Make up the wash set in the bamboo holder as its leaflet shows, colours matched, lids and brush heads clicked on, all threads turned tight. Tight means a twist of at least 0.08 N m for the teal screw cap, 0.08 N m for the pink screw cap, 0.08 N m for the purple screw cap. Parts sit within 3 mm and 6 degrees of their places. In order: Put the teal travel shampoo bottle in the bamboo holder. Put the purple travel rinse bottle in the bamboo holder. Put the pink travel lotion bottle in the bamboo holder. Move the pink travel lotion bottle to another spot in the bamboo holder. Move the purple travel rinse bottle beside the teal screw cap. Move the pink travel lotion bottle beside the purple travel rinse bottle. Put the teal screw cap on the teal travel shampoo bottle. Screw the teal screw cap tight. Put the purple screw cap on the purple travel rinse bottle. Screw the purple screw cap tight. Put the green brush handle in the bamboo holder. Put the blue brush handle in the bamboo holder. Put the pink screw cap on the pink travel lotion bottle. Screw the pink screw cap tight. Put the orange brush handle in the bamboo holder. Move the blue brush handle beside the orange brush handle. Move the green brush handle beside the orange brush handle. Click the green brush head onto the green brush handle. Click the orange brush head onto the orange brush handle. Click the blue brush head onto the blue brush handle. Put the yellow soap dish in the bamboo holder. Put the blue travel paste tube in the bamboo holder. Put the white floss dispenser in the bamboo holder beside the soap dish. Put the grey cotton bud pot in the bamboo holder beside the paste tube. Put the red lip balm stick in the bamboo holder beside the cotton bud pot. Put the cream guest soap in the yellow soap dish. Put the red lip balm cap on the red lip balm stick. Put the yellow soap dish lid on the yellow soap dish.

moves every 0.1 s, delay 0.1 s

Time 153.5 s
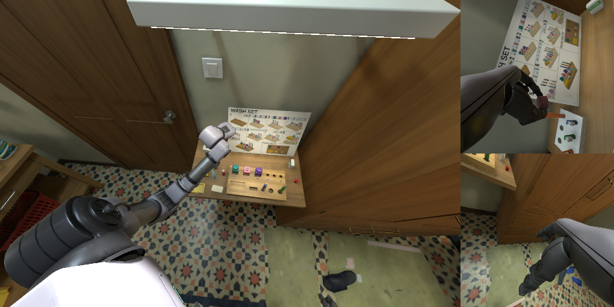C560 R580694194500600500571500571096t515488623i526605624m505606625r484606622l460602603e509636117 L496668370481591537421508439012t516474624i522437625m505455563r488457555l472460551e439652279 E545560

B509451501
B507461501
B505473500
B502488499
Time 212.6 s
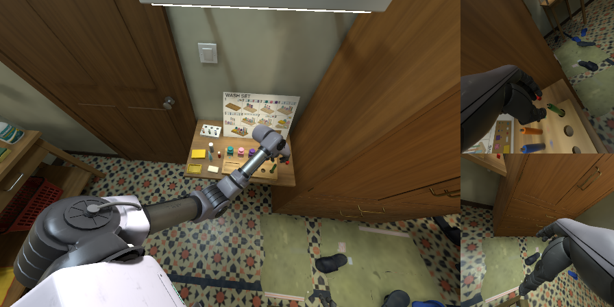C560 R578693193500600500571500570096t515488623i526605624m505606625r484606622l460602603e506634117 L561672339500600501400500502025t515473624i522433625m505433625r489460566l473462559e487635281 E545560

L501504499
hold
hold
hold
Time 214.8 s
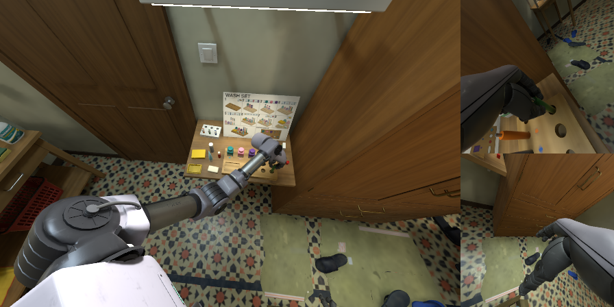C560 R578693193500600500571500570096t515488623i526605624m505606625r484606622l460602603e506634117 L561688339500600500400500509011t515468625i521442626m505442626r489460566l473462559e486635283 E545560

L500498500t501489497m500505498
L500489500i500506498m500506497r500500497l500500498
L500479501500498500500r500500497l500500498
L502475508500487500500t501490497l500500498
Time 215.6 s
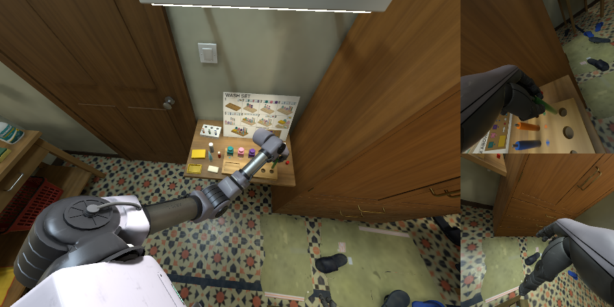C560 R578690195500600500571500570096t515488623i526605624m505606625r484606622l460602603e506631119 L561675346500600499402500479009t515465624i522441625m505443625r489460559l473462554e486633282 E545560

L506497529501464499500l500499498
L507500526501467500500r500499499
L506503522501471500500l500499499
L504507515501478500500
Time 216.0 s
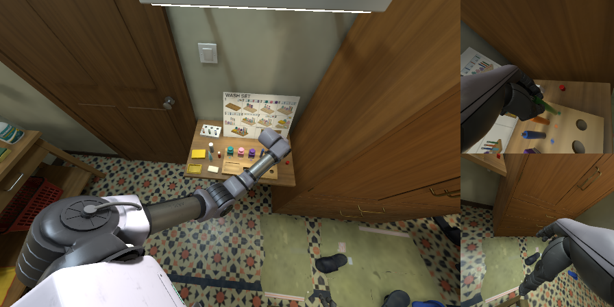C560 R578690195500600500571500570096t515488623i526605624m505606625r484606622l460602603e506632119 L564674357501600499425501434008t515465624i522441625m505443625r488459557l472461551e491629283 E545560

L501510508501485500500i499508497r500499499
L500509503501493500500
L500505501
hold
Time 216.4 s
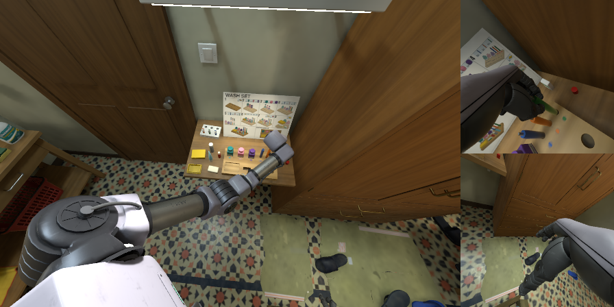C560 R578693193500600500571500570096t515488623i526605624m505606625r484606622l460602603e506634117 L566679360502600500442501419008t514465624i521441625m505443625r488458556l472460551e494628283 E545560

Lt502488496i500506498m500506497
L500501500t502490497i500505498m500505498
hold
Lt501490497
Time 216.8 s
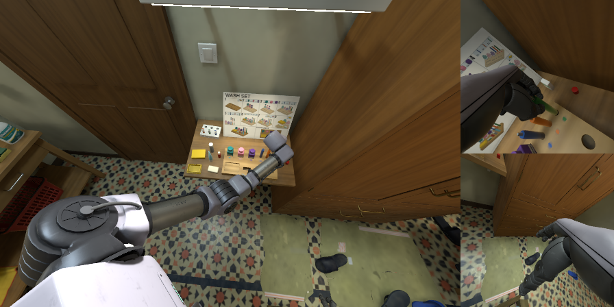C560 R578693193500600500571500570096t515488623i526605624m505606625r484606622l460602603e506634117 L566680360502600500442501419008t515465624i522441625m505443625r488457555l472460551e495628283 E545560

hold
hold
L500501500
L500503500
L500505501501500500500
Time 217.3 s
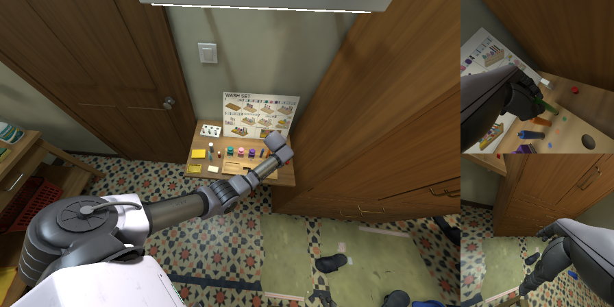C560 R578693193500600500571500570096t515488623i526605624m505606625r484606622l460602603e506634117 L566680360502600501442501419009t515465624i522441625m505443625r488457555l472460551e495628283 E545560

L500506501
L499506500
L500506500
L500505500
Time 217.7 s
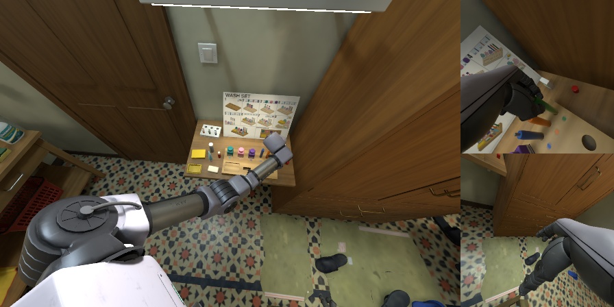C560 R578693193500600500571500570096t515488623i526605624m505606625r484606622l460602603e506634117 L566682361502600501442502419009t515465624i522441625m505443625r488457555l472460551e494628283 E545560

L500505500
L500505500
L500506499
L500505500
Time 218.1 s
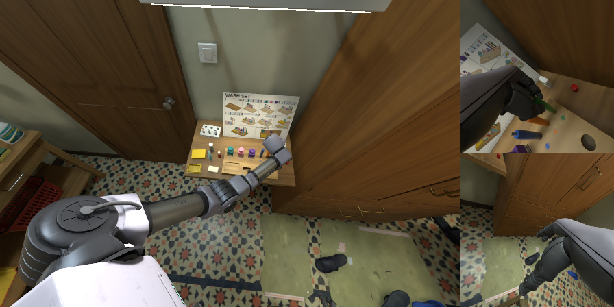C560 R578693193500600500571500570096t515488623i526605624m505606625r484606622l460602603e506634117 L566685360502600501442502419009t515465624i522441625m505443625r488457555l472460551e494628283 E545560

L500506500
L500506500
L500505500
L500504500
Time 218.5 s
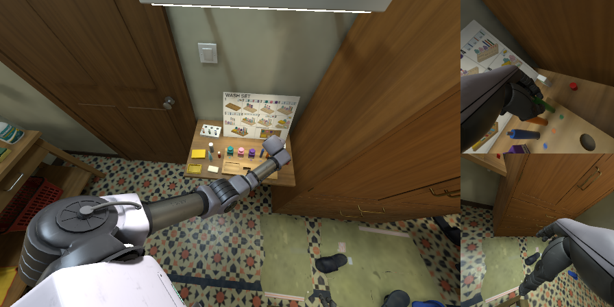C560 R578690195500600500571500570096t515488623i526605624m505606625r484606622l460602603e506632119 L565685362502600501442502418009t515465624i522441625m505443625r488457555l472460551e494626285 E545560

hold
hold
hold
L500501500500499500500t500495499i500503499m500503499
Lt500501500i500501500m500501500
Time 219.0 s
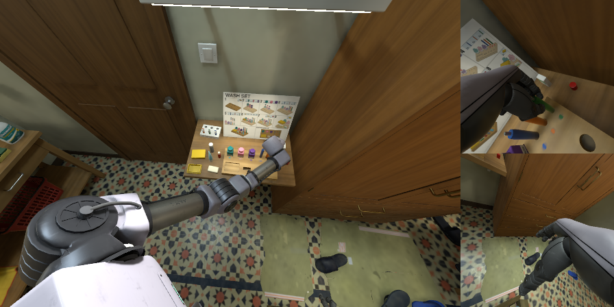C560 R578693193500600500571500570096t515488623i526605624m505606625r484606622l460602603e506634117 L566688360502600501442502419009t515465624i522441625m505443625r488457555l472460551e494628283 E545560

Li500499500m500499500
Li500499500m500499500
Lt500500499i500498500m500498500
L500500500t500501500m500498500
Lt500505500i501495500m500494500r500500501
Lt500505500i501495500m500493500r500502505l500501504
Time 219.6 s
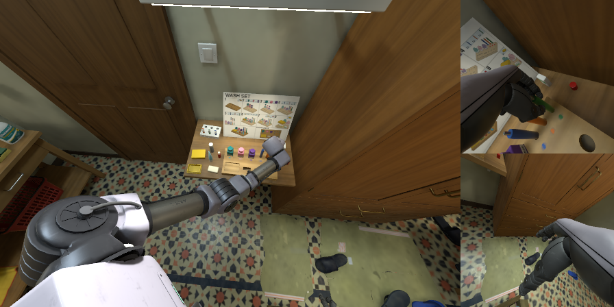C560 R578693193500600500571500570096t515488623i526605624m505606625r484606622l460602603e506634117 L566688360502600501443502418013t515467624i522438625m505440626r488457555l472460551e495627284 E545560

Lt500504500m500495500r500501505
Li500499500r500501505l500501505
Lr500501505l500501504
Lr500501505l500501504
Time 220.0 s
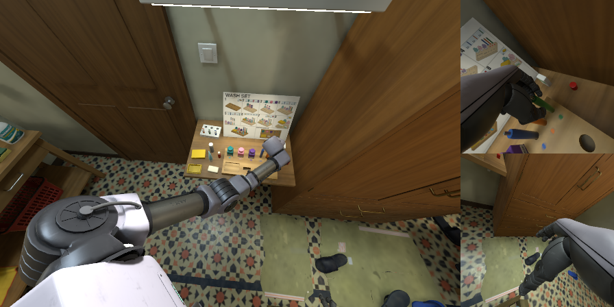C560 R578693193500600500571500570096t515488623i526605624m505606625r484606622l460602603e506634117 L566688360502600501443502418023t515472624i522434625m505434626r488459561l473461555e495627284 E545560

hold
L500499500
hold
hold
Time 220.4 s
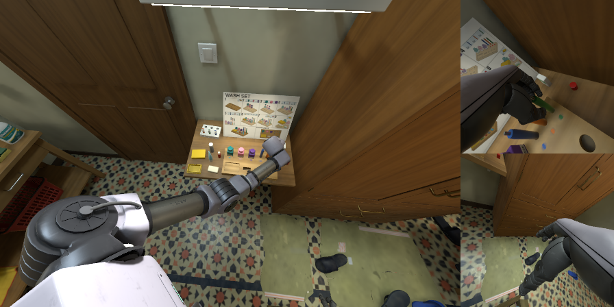C560 R578693193500600500571500570096t515488623i526605624m505606625r484606622l460602603e506634117 L566688361502600502443502418024t515472624i522434625m505434626r489460566l473462559e495627284 E545560

hold
L500488500
L498474501t500501500i500499500m500499500
L490463505500497500500
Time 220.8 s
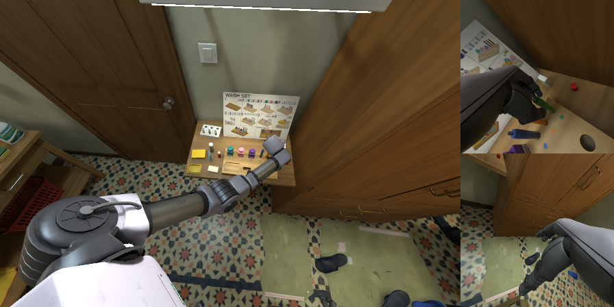C560 R578690195500600500571500570096t515488623i526605624m505606625r484606622l460602603e506631119 L565682362502600502443502418024t515472624i522434625m505434626r489460566l473462559e494626285 E545560

L479462509499494501500
L462473518499491501500
L449489525499490501500
L442503527500489501500
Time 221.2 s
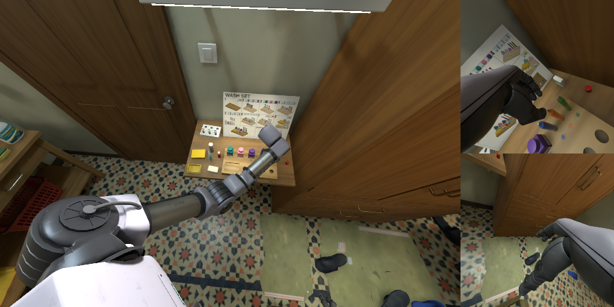C560 R578693194500600500571500570096t515488623i526605624m505606625r484606622l460602603e506634117 L555672366501600501450502413025t515473624i522433625m505433626r489460566l473462559e491631283 E545560

L441507528500488501500
L443509527500488500500
L443509528500488500500
L442510528499489501500
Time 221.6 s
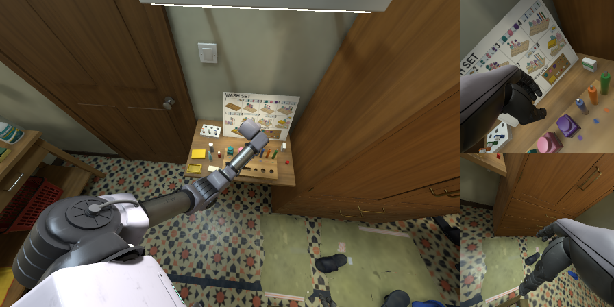C560 R578693193500600500571500570096t515488623i526605624m505606625r484606622l460602603e506634117 L531675377501600501465502406025t515473624i522433625m505433626r489460566l473462559e477638288 E545560

L442510528499489501500
L443510527500488500500
L443510527500488500500
L442510527500488501500
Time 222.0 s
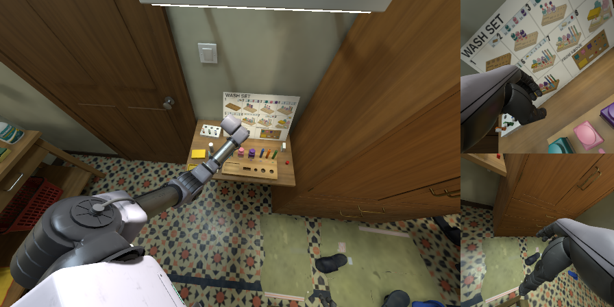C560 R578693193500600500571500570096t515488623i526605624m505606625r484606622l460602603e506634117 L508679388501600500481501402025t515473624i522433625m505433626r489460566l473462559e462640295 E545560

L443509528500488501500
L443510527500489500500
L443511527500489500500
L448511525500489500500
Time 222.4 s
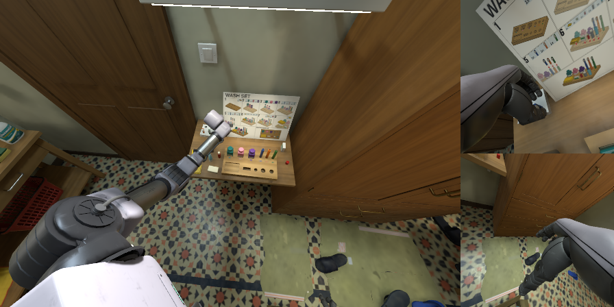C560 R578693193500600500571500570096t515488623i526605624m505606625r484606622l460602603e506634117 L484683400500600500497500400025t515473624i522433625m505433626r489460566l473462559e448638302 E545560

L455512522500490501500
L469513515500493501500
L483513508
L493510503500498500500
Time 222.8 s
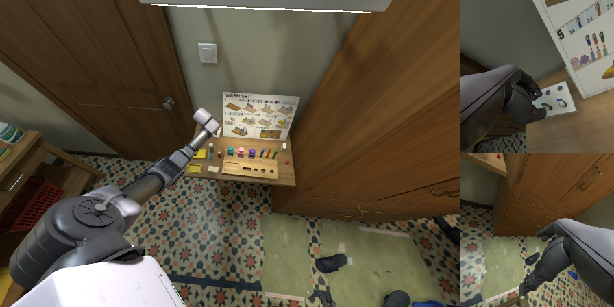C560 R578691195500600500571500570096t515488623i526605624m505606625r484606622l460602603e506631119 L466686409500600499510499401025t515473624i522433625m505433626r489460566l473462559e440633308 E545560

L497505501
hold
L500501500
hold
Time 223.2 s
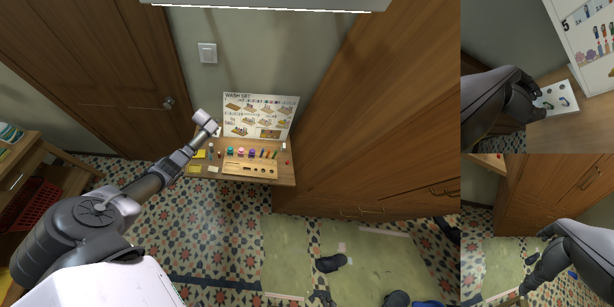C560 R578693193500600500571500570096t515488623i526605624m505606625r484606622l460602603e506634117 L467690408500600499511499401025t515473624i522433625m505433626r489460566l473462559e441634307 E545560

hold
hold
L501508500501498500500
L501516500501496500500
L501519499
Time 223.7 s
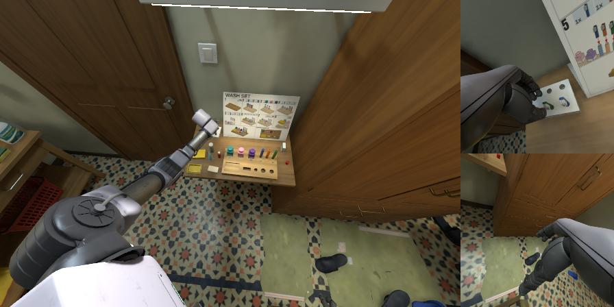C560 R578690195500600500571500570096t515488623i526605624m505606625r484606622l460602603e506632119 L465689410500600500512500401025t515473624i522433625m505433626r489460566l473462559e441632308 E545560

L500516500t500499500i500501500m500502500
L499511500t500495500i500504500m500506500
L500506500i500504500
Lt500496500i500505500m500506500
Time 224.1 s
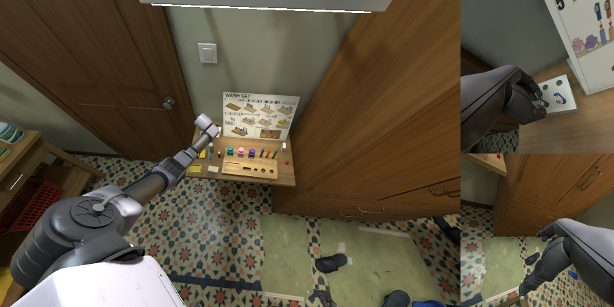C560 R578690195500600500571500570096t515488623i526605624m505606625r484606622l460602603e506632119 L465696410500600500515500401022t515472624i522434625m505435626r489460566l473462559e444632308 E545560

Lt500496500i500505500m500506500
Li500505500m500506500
Lt500496500i500505500m500506499
Lt500501500i500501500m500506499
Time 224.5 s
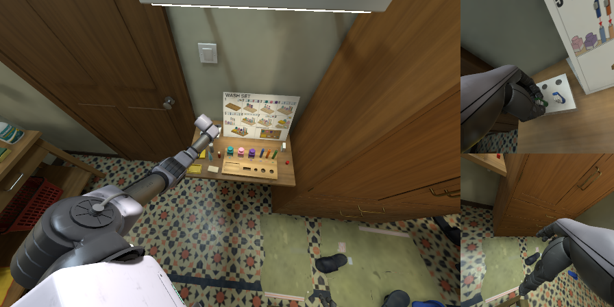C560 R578693193500600500571500570096t515488623i526605624m505606625r484606622l460602603e506634117 L467698408500600500514500401010t515467624i522440625m505443626r489460566l473462559e445634307 E545560

Lt501496499i500502499m500502499
Lt501489496i500505498m500503498r500500498l500500498
Lt502482494i499508497m500504497r500500497
L500498500t501487496i499507498l500500497
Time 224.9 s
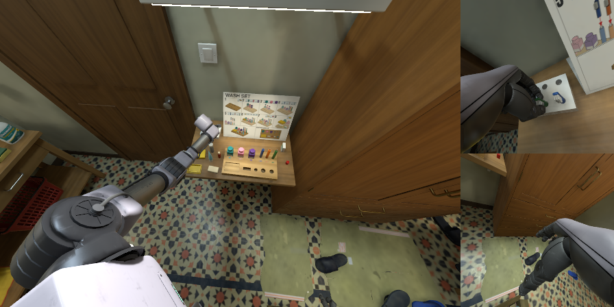C560 R578693193500600500571500570096t515488623i526605624m505606625r484606622l460602603e506634117 L467698408500600500514500401007t515466624i521441625m505446625r489460565l473462559e445634307 E545560

L500487500i499508498m500503499r500500497
L501474499i499510497r500500497l500500498
L509460496500499500500i499511496l500500498
L520453491t502489497r500499497l500500498
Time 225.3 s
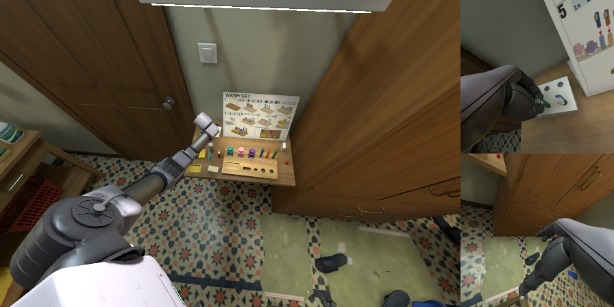C560 R578693193500600500571500570096t515488623i526605624m505606625r484606622l460602603e506634117 L467693408500600500514500401004t514463623i522440626m505448624r489460561l473462556e443635307 E545560

L535456484500499499500t503487496i499512496m500503499l500499498
L546466478500499499500t503485495i499512496r500499497l500499498
L554476474500498500500t503483494i499513495m500503498l500499498
L558482472500498500500i499514495m500504499r500499498l500499498
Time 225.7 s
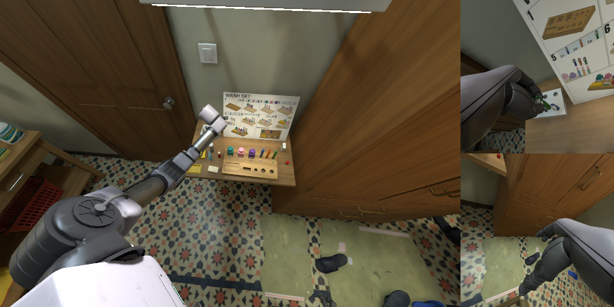C560 R578691195500600500571500570096t515488623i526605624m505606625r484606622l460602603e506632119 L478674403501600501516501401004t514463624i522441626m505449624r488459558l473461553e445634305 E545560

L560486471
L558488472500499500500m500503499r500499499l500499499
L558489472
L558490472500499499500
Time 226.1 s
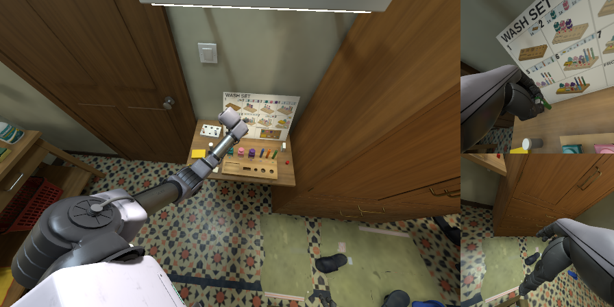C560 R578693193500600500571500570096t515488623i526605624m505606625r484606622l460602603e506634117 L503670391501600502518502402003t514463624i522441626m505450624r488458556l472460551e464638297 E545560

L558489473501499499500
L557489473501499500500
L558488472500499500500
L557489472500499500500
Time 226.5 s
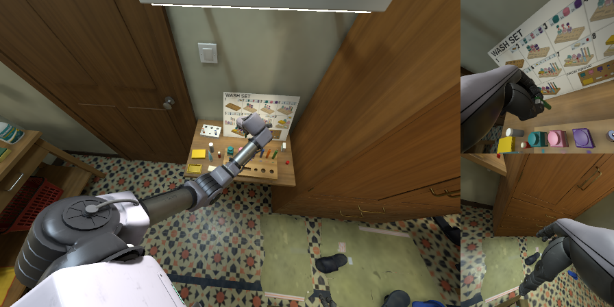C560 R578690195500600500571500570096t515488623i526605624m505606625r484606622l460602603e506632119 L525663381501600503520503402003t514463624i522441626m505450624r488457556l472460551e481631291 E545560

L558489472500499499500
L557491473501499499500
L554492474
L547495477500499500500
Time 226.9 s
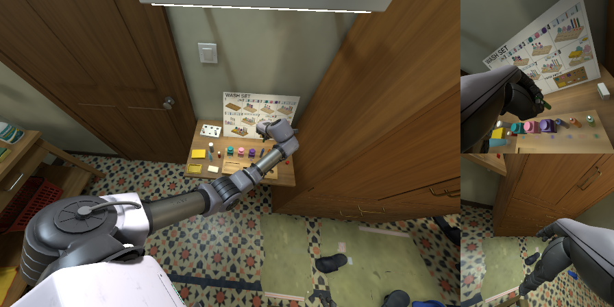C560 R578693193500600500571500570096t515488623i526605624m505606625r484606622l460602603e506634117 L550661368502600503521503402003t514463624i522441626m505450624r488457556l472460551e498624284 E545560

L532502484t504483494i499515494m500502499
L519507491
L508508496500500499500
L504503499
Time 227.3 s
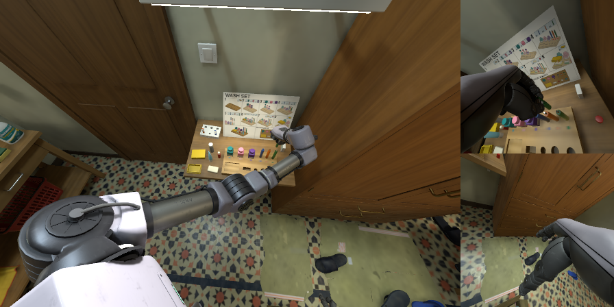C560 R578693194500600500571500570096t515488623i526605624m505606625r484606622l460602603e506634117 L565661360501600503522503403003t514463624i522441626m505450624r488457556l472460551e506615282 E545560

L501502500
Lt503486495i499514495m500500501
Lt503489496i499513495m500498501
hold
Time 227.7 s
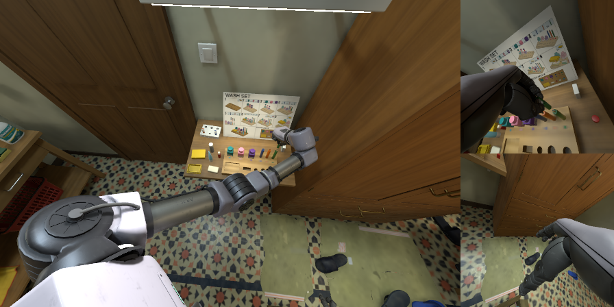C560 R578693193500600500571500570096t515488623i526605624m505606625r484606622l460602603e506634117 L566662360502600504522503403003t514463624i522441626m505449625r488457556l472460551e507614282 E545560

Lm500499500
hold
hold
L500500499501501501500
L501500497502503502500
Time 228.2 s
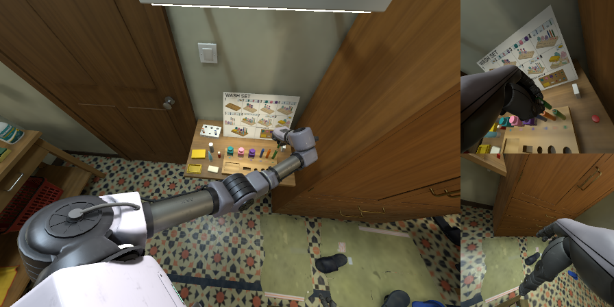C560 R578693193500600500571500570096t515488623i526605624m505606625r484606622l460602603e506634117 L566662360502600504522503403004t515464624i521441626m505449625r488457556l472460551e507614282 E545560

L501501496503504502500
L501503498
L500505500
L500505501
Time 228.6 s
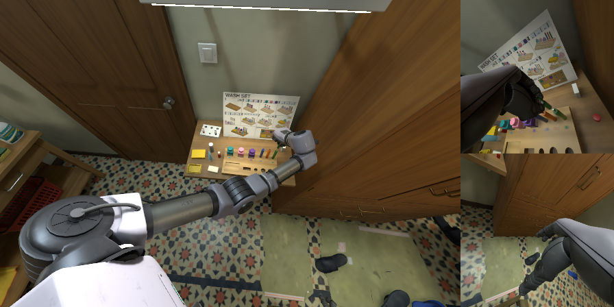C560 R578693193500600500571500570096t515488623i526605624m505606625r484606622l460602603e506634117 L566662359500600507518507402004t515464624i521441626m505449625r488457556l472460551e506616281 E545560

L500505500
L500505500
L500505500
L500506500
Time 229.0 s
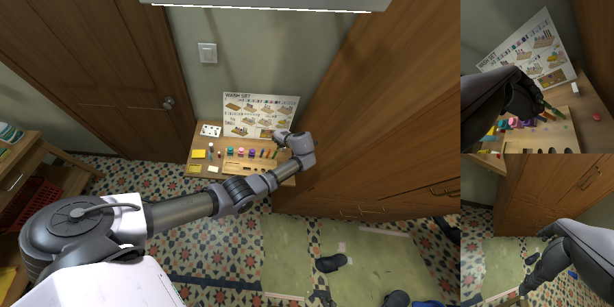C560 R578690195500600500571500570096t515488623i526605624m505606625r484606622l460602603e506631119 L565662361500600507519507402004t515464624i521441626m505449625r488457556l472460551e505614282 E545560

L500506500
L499505500
L499505500
L500506500
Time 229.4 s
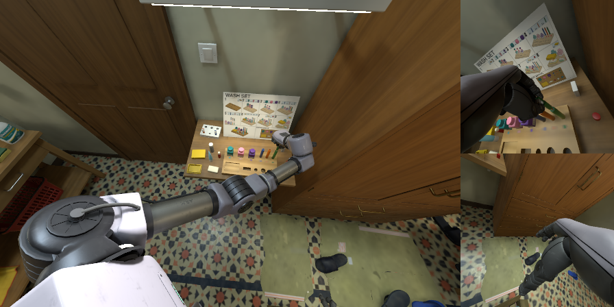C560 R578693193500600500571500570096t515488623i526605624m505606625r484606622l460602603e506634117 L566667359500600507518507402004t515464624i521441626m505449625r488457556l472460551e506616281 E545560

L500505500
Lt503487496
Lt503485495i499514495
Lt503484494i499515494m500501500
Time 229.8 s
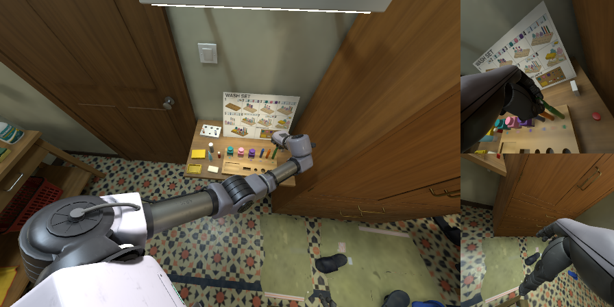C560 R578693194500600500571500570096t515488623i526605624m505606625r484606622l460602603e506634117 L566668359500600507518507402004t515464624i521441626m505449625r488457556l472460551e506616281 E545560

Lt504483494
L500503499t505475490i498519492m500505498
L500505499t505473488i498520491m500506497
L500506499t505473488i498521491
